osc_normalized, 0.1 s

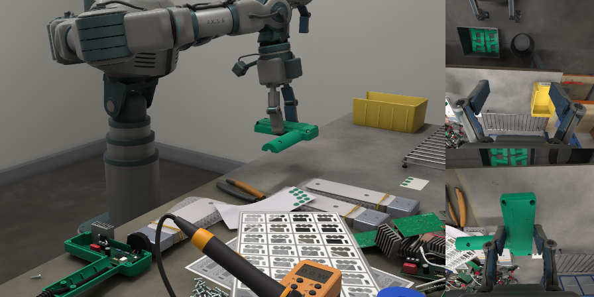R 585 -121 101, 18 2 -98, -1 100 1, 47. L 415 222 241, 1 0 -100, 0 100 0, 96. Base. Camera 1074 -1011 375, -56 77 -31, 81 59 0

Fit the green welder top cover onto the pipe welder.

[-0.013, -0.152, 0.001, 0.000, 0.000, 0.000, 0.22, 0.000, 0.000, 0.000, 0.000, 0.000, 0.000, -1.00, 0.000, 0.000, 0.000]
